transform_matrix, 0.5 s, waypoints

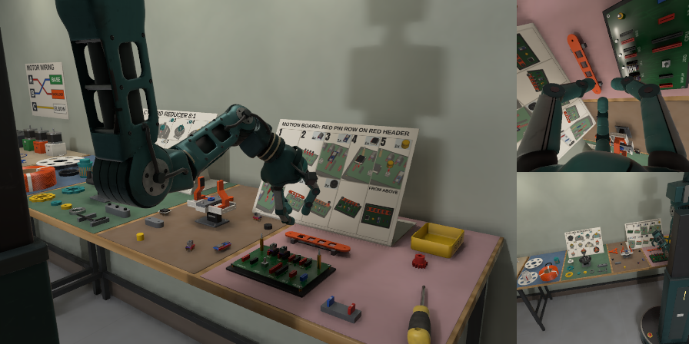R 486 5 109, 34 0 -94, -66 72 -23, 29, tips 0 -23 152, 20 12 153, -20 11 152. Base. Camera -202 -520 414, 72 66 -24, 67 -74 -2
matrix: -0.673 -0.657 0.340 0.486 -0.697 0.717 0.005 0.005 -0.247 -0.234 -0.940 0.109; gripper: 0.029; thumb: 0.000 -0.023 0.152; index: 0.020 0.012 0.153; middle: -0.020 0.011 0.152
base: 0.000 0.000 0.000

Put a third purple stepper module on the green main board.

matrix: -0.675 -0.655 0.340 0.486 -0.695 0.719 0.005 0.005 -0.248 -0.233 -0.940 0.108; gripper: 0.030; middle: -0.019 0.011 0.152
base: 0.026 0.001 0.068
